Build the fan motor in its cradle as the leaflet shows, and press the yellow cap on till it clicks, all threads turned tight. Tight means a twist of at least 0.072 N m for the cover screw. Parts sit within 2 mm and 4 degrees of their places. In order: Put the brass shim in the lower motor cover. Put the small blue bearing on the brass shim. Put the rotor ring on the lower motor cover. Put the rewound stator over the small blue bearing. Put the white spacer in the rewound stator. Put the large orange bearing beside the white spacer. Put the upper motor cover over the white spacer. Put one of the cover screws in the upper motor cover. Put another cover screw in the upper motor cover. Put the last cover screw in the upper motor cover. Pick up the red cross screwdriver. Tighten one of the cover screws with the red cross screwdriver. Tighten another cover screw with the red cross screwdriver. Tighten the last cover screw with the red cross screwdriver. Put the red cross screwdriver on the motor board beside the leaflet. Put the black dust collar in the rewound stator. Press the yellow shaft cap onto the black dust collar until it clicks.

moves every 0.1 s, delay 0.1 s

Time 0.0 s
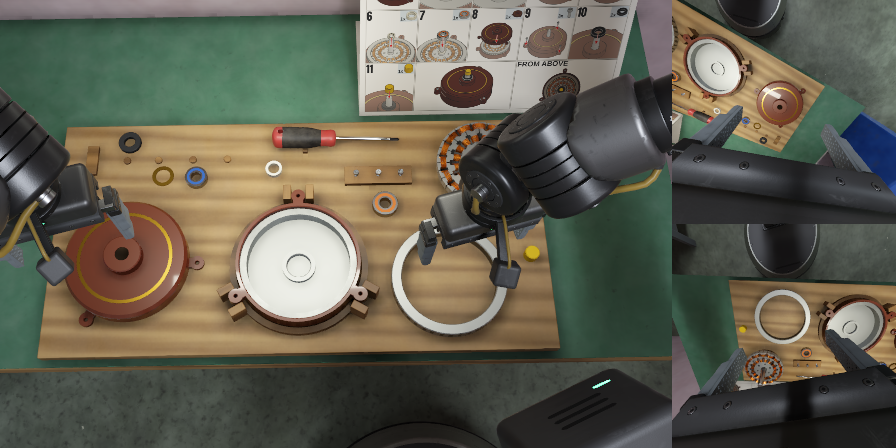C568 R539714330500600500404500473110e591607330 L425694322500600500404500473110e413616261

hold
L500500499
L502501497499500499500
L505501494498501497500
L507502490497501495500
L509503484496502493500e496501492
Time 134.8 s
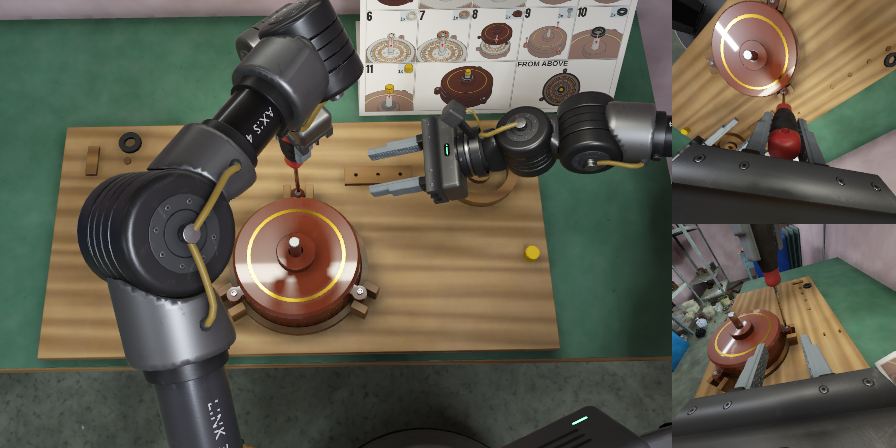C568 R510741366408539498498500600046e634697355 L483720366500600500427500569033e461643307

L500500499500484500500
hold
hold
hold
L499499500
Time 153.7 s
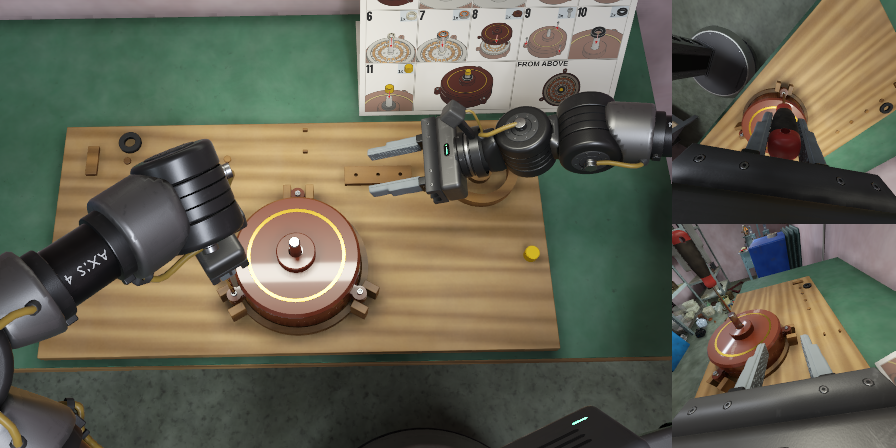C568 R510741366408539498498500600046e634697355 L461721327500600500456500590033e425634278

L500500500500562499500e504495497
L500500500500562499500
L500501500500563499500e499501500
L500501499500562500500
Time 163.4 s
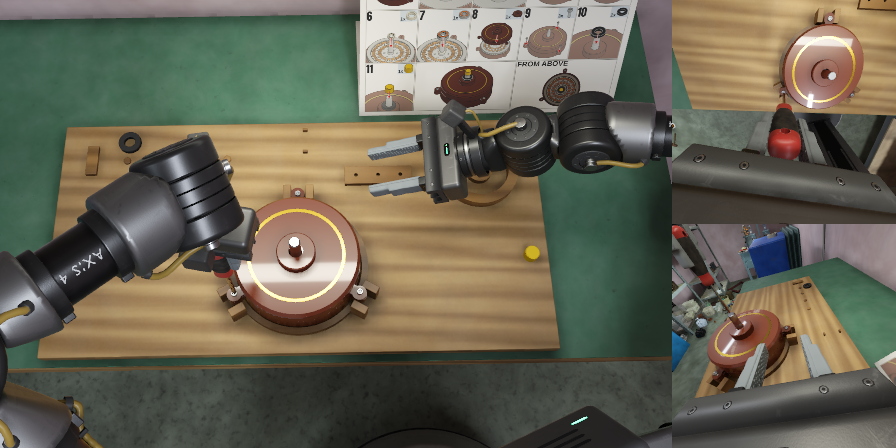C568 R510741366408539498498500600046e634697355 L461719327501600499600499493033e423637279

L501499500500438501500e500501500
L501500501500439500500
L500500501500438500500e498501500
L499500500500437500500e502495498
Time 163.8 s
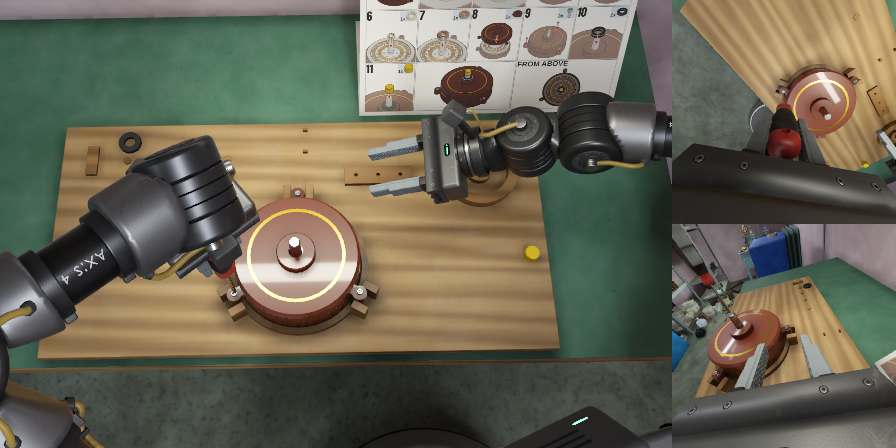C568 R510741366408539498498500600046e634697355 L462719327500600500577500563033e423637279

L500500499500437500500
L500499499500437500500e499501500
L500500500500439500500
L499500501500439500500e502497499
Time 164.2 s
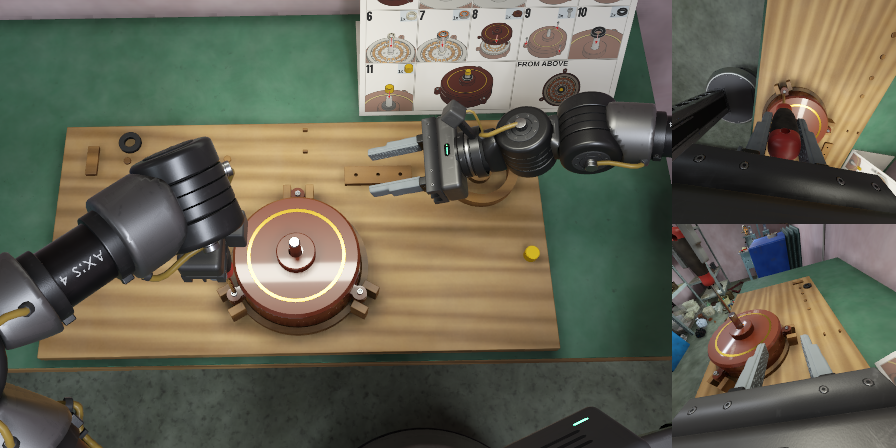C568 R510741366408539498498500600046e634697355 L461720327500600500490500599033e423637279

L499500500500442500500e503495498
L500499499500461500500
L501499499500484500500
hold
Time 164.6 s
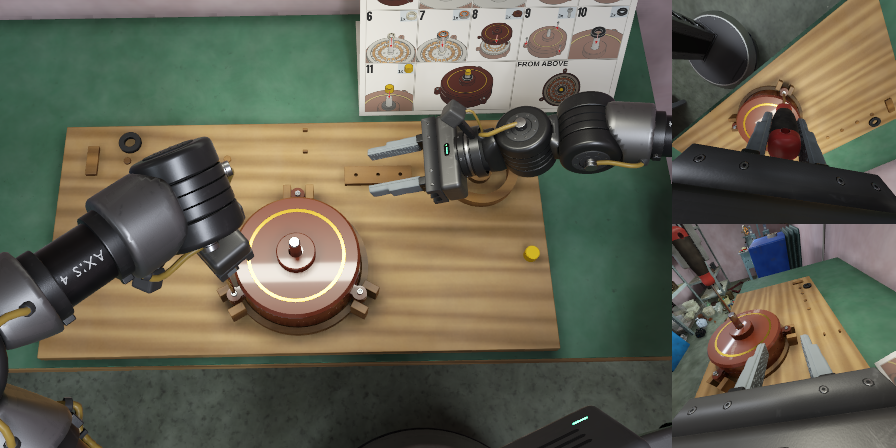C568 R510741366408539498498500600046e634697355 L461720327500600500431500573033e424636278

hold
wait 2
L500500500
L499501500
L499504500
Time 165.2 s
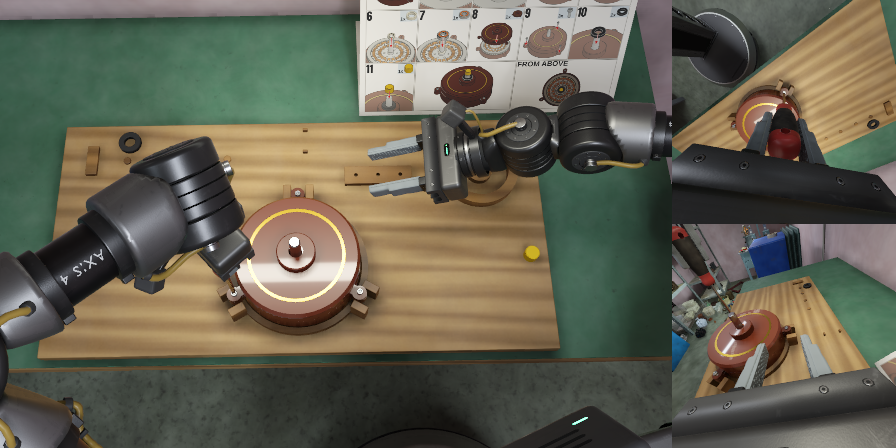C568 R510741366408539498498500600046e634697355 L461720327500600500431500572033e423636278

L500505500500504500500
L500504500500524500500
L501501500500546500500e503496498
L501501499500559500500
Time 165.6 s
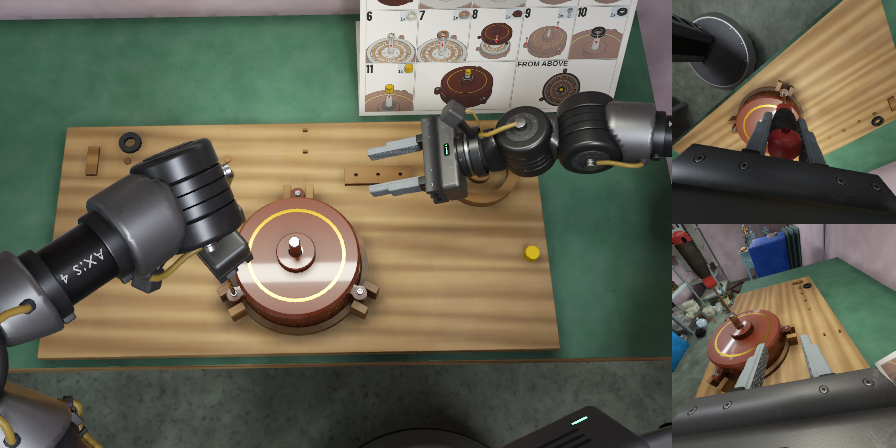C568 R510741366408539498498500600046e634697355 L461721327500600500440500580033e423637279

L501501499500561500500e504494497
L500501499500561500500
L500501499500563500500e504494497
L500501500500562500500
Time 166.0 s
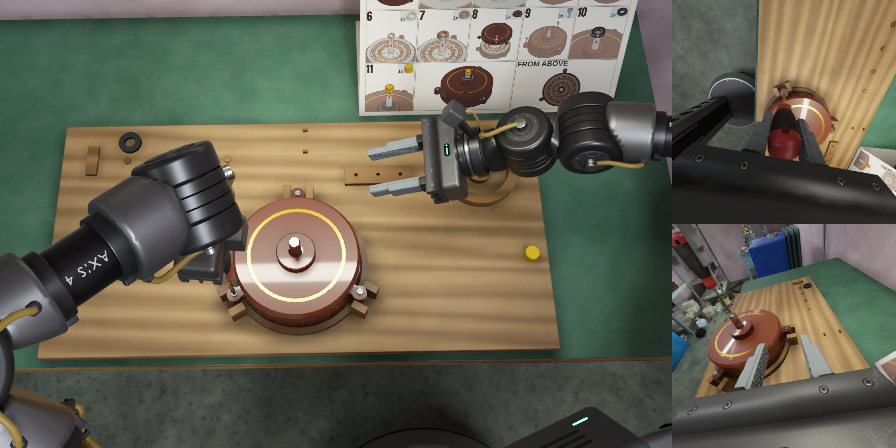C568 R510741366408539498498500600046e634697355 L461721327500600500519500598033e425635278

L500501500500563500500
L500501500499562500500e505494498
L500501500500562500500e500500500
L500501499500562500500
